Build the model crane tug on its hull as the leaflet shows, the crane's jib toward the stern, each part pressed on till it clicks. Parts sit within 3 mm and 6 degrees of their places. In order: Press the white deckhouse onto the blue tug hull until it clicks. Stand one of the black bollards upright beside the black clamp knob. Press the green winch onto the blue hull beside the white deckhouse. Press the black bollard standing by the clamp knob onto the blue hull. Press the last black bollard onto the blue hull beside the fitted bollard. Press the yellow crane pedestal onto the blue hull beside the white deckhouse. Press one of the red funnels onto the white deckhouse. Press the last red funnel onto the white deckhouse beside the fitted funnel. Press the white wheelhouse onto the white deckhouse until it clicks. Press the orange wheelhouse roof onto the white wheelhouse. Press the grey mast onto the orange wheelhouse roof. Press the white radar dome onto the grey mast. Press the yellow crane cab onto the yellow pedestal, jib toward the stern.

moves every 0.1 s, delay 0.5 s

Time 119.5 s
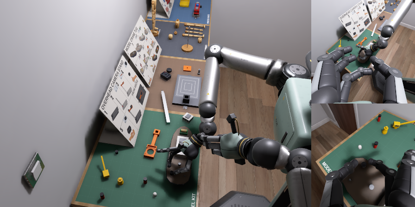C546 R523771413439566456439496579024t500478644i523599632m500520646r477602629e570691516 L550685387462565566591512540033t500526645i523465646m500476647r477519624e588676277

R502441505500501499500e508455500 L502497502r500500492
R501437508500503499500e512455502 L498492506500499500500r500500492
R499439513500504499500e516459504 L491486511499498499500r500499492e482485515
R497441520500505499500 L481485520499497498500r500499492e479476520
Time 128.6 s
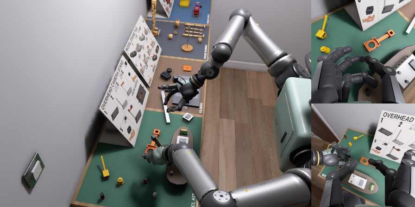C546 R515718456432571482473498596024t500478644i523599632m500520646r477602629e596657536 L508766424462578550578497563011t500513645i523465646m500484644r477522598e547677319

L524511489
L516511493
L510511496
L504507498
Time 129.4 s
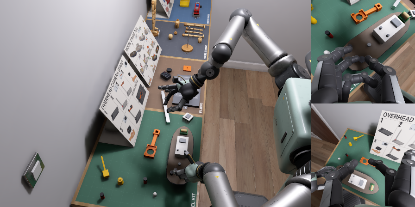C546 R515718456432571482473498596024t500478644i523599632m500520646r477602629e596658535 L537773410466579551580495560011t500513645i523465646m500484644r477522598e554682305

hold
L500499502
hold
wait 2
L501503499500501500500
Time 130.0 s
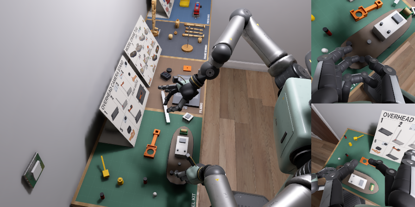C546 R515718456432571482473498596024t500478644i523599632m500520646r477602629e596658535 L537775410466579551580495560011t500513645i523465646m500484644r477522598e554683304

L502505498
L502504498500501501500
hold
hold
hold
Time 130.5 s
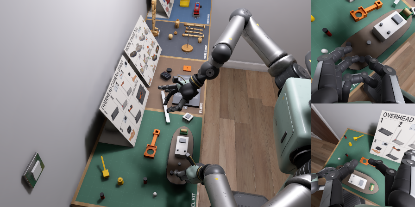C546 R515718456432571482473498596024t500478644i523599632m500520646r477602629e596658535 L537775411466579551580495560011t500513645i523465646m500484644r477522598e554683305

L501500500500500499500
L501502501
L500503501
L501503500
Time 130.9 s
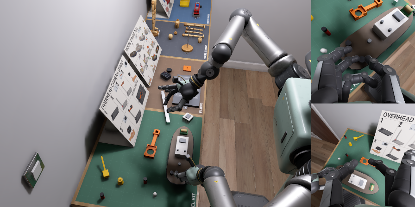C546 R515718456432571482473498596024t500478644i523599632m500520646r477602629e596658535 L537776410466578552580496559011t500513645i523465646m500484644r477522598e554684304

hold
hold
hold
Lt500505499m500497499
hold
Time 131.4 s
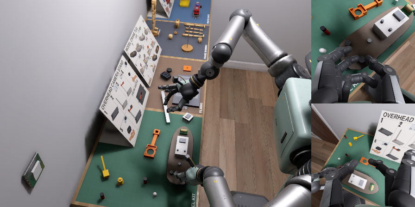C546 R515718456432571482473498596024t500478644i523599632m500520646r477602629e596658535 L537777410467579552580495559011t500513645i523465646m500484644r477522598e554685304

Lm500497499
Lt500505499m500496500
Lt500508501m500495502
Lm500498502
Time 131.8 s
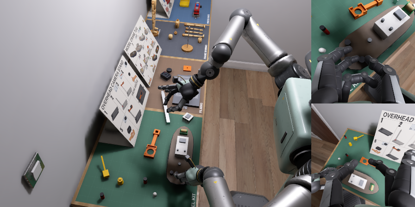C546 R515718456432571482473498596024t500478644i523599632m500520646r477602629e596658535 L537778410467579552580495559012t500513645i523465646m500483644r477522598e554685304

hold
Lm500500501
Lm500499501
Lm500499501
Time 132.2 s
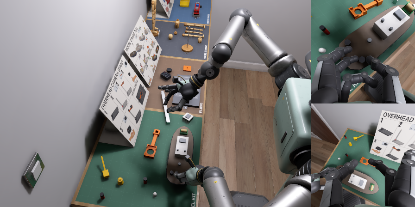C546 R515718456432571482473498596024t500478644i523599632m500520646r477602629e596658535 L537778410467579552580495559020t500518644i523465646m500480644r477522598e554685304

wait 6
L501496500
L500492500
L499490499
L498491497
L495494493
L492498491
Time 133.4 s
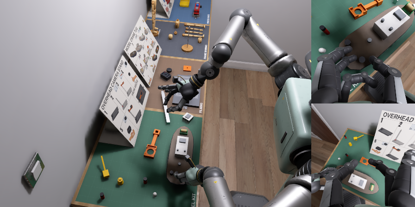C546 R515718456432571482473498596024t500478644i523599632m500520646r477602629e596658535 L537778410467579552580495559029t500524645i523465646m500477646r477522598e554685304

L491500490
L491500491
L495500494
hold
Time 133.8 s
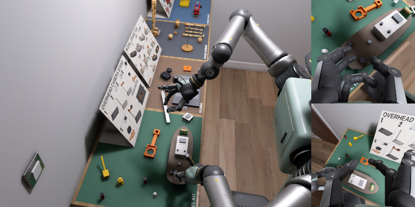C546 R515718456432571482473498596024t500478644i523599632m500520646r477602629e596658535 L536774409467579552580495559029t500524645i523465646m500477646r477522598e556683302

L501499500
hold
hold
L501501500
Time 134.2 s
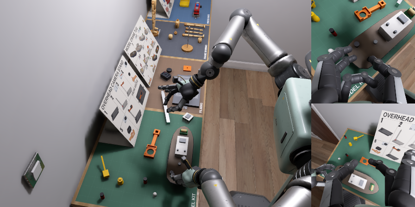C546 R515718456432571482473498596024t500478644i523599632m500520646r477602629e596658535 L532774405467579552580495559029t500524645i523465646m500477646r477522598e559683299

L500503500
L500504500
L501504500
L502505500t500501500
L501507499t500502501
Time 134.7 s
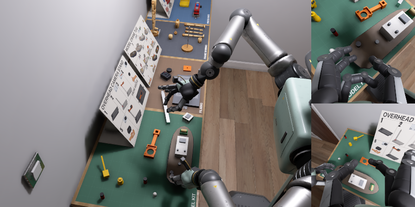C546 R515718456432571482473498596024t500478644i523599632m500520646r477602629e596658535 L532774405467579552580495559029t500524645i523465646m500477646r477522598e559683299

L501509499t500504501
L501511498t500504502e496501505
L501513498t500503501e495502506
L501515498e494507506
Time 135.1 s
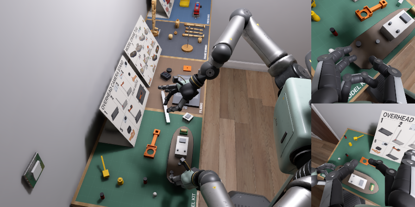C546 R515718456432571482473498596024t500478644i523599632m500520646r477602629e596657535 L532775406467578553580495559028t500523644i523465646m500477646r477522598e558684299

L501517498
L501519497
L501521497t500504503
L499500500499500500500t500503502
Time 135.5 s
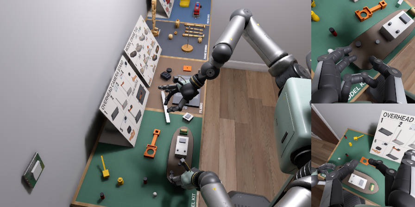C546 R515718456432571482473498596024t500478644i523599632m500520646r477602629e596657535 L532776406467578554580494559028t500523644i523465646m500477646r477522598e558684299

L499500500499500500500
L500501502
hold
hold
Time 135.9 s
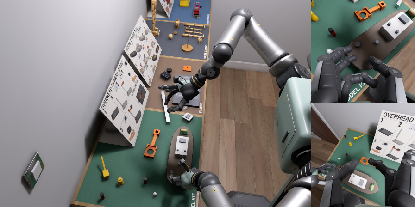C546 R516718456431570482473498596024t500478644i523599632m500520646r477602629e596658535 L532776406467577555581492559027t500521642i523465646m500477646r477522598e559686298

R502499500 Lt500501501
L503499500t500502501
L505496501
L508495503t500502501
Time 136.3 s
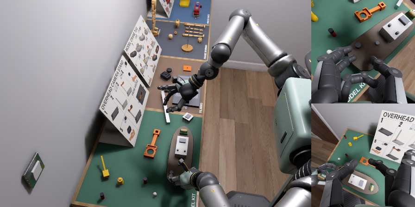C546 R515718456432571482473498596024t500478644i523599632m500520646r477602629e596657535 L531776406468577555580492559029t500524644i523465646m500477646r477522598e559686298

L510496505
L511499506
L511500505
L509502504
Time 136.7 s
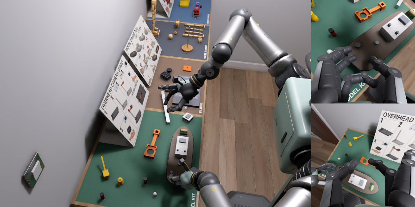C546 R515718456432571482473498596024t500478644i523599632m500520646r477602629e596657535 L532776406467577554580492559030t500524644i523465646m500477646r477522598e559685298

L505506502
L502509500
L501509499
L501507499
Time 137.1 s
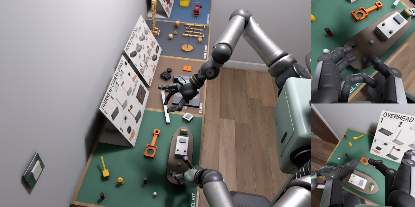C546 R515718456432571482473498596024t500478644i523599632m500520646r477602629e596657535 L536775409467577554580493559031t500525645i523465646m500477646r477522598e558685300

hold
hold
hold
hold
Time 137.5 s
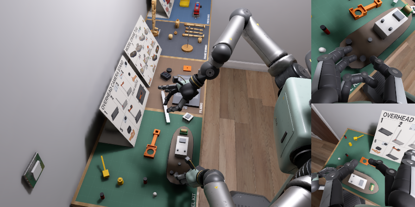C546 R515718456432571482473498596024t500478644i523599632m500520646r477602629e596657535 L537778409467577554581493559031t500525645i523465646m500477646r477522598e557688301

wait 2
Lt500490500m500508500
Lm500513496
Lt500490500m500513496
Lm500513495
Lm500512496
Lt500495499m500512495
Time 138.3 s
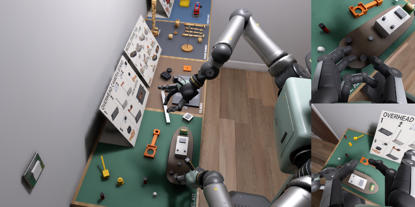C546 R515718456432571482473498596024t500478644i523599632m500520646r477602629e596657535 L537779409467577554581493559029t500524645i523465646m500478646r477522598e557688301

Lt500493499
Lt500491498
Lt500489497
L501499501t500488496
Lt500488494
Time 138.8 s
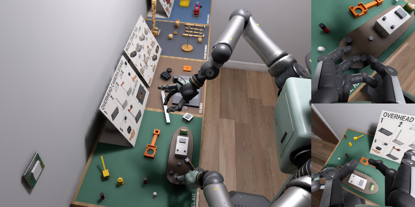C546 R515718456432571482473498596024t500478644i523599632m500520646r477602629e596657535 L537779409467577554581493559010t500516646i523465646m500488644r477522598e557688301

hold
hold
L500498500
L500496500
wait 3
Lt500513500m500494499
Lt500511499
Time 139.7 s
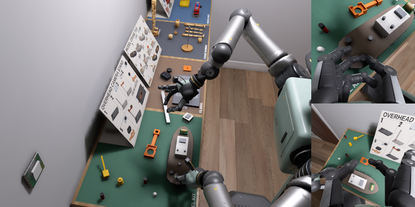C546 R515718456432571482473498596024t500478644i523599632m500520646r477602629e596657535 L537779409467577554581493559009t500514645i523465646m500487644r477522598e557688301

Lt500510498
Lt500508499m500491500
Lt500502500m500495502
Lt500499501m500498503
Lt500497501
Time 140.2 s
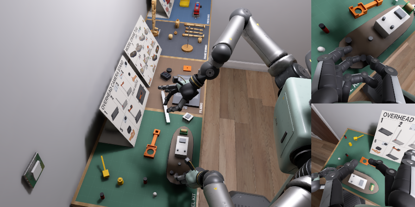C546 R515718456432571482473498596024t500478644i523599632m500520646r477602629e596657535 L537778409467577555580493559018t500520645i523465646m500484643r477522598e557688301

Lt500497501
hold
hold
hold
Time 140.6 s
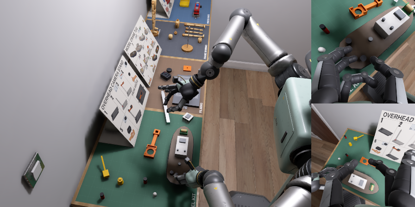C546 R515718456432571482473498596024t500478644i523599632m500520646r477602629e596657535 L537779409467577554581493559030t500525644i523465646m500478645r477522598e557688301

hold
L502501500
L502502500e496497504
Le496498503
L501499500
L501495500
L501490500
L501485500
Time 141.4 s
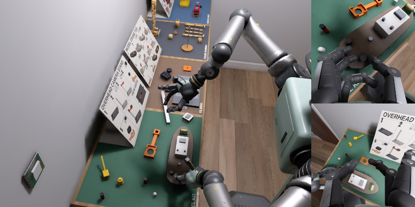C546 R515718456432571482473498596024t500478644i523599632m500520646r477602629e596657535 L537779409467577554581493559026t500523645i523465646m500479646r477522598e556688301

L502481500
L501479500
L501481500
L501488500
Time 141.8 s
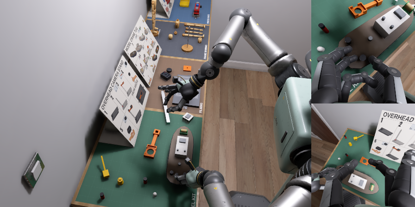C546 R515718456432571482473498596024t500478644i523599632m500520646r477602629e596657535 L537778409467577554580493559026t500523645i523465646m500479646r477522598e557686301

hold
L501499500
hold
Lr500500501
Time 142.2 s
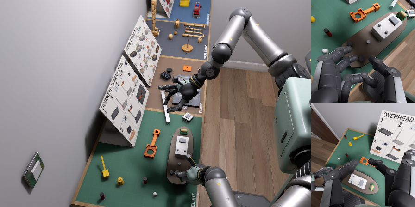C546 R515718456432571482473498596024t500478644i523599632m500520646r477602629e596657535 L538769409467577554581493559026t500523645i523465646m500479646r477522598e558681300

Lt500508503i500490502m500492503r500495517
Lt500522505i500469501m500476505r500458548
Lt500543503i500453495m500458503r500404545
Lt500546498i500450487m500457498r500383514
Lt500535495i500461483m500468495
Lt500519495i500479488
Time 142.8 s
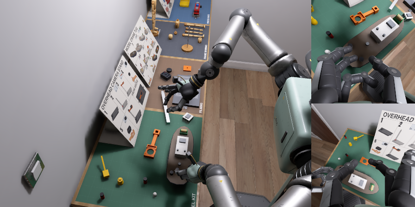C546 R515718456432571482473498596024t500478644i523599632m500520646r477602629e596657535 L537768409467577554581493559027t500523645i523465646m500479646r477522598e558681300

Lt500509497i500489491r500485489
Li500494495r500494495
L500498500t500501499m500501500
L495491501500499500500t500496499m500505500
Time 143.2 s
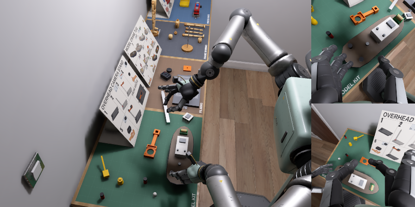C546 R515718456432571482473498596024t500478644i523599632m500520646r477602629e596657535 L537768409467577554581493559108t500562649i523415641m500437650r477425647e558681300

L487484501499497500500t500492500i500498498m500509500
L474483501499494501500t500490500m500510500
L462486501498491502500t500489500m500511500e492485515
L451490501498489502500m500511500e489486520
